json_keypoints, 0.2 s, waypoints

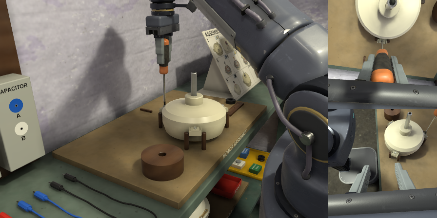R 330 -342 277, 1 70 -71, 100 0 1, 46. L 534 -121 231, 1 0 -100, -8 100 0, 29. Base. Camera 60 577 405, 53 -77 -37, -83 -56 -3
{"right": {"points": [329.3, -425.8, 362.8, 296.8, -341.5, 277.1, 363.2, -341.6, 277.6]}, "left": {"points": [533.7, -121.2, 351.0, 532.6, -96.6, 231.1, 536.3, -145.3, 231.0]}, "base": [0.0, 0.0, 0.000]}

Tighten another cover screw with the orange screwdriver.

{"right": {"points": [329.1, -425.4, 362.6, 296.7, -341.1, 276.9, 363.2, -341.2, 277.5]}, "left": {"points": [534.3, -121.5, 355.1, 534.1, -111.1, 235.1, 533.7, -131.5, 235.0]}, "base": [0.1, 0.0, 0.000]}
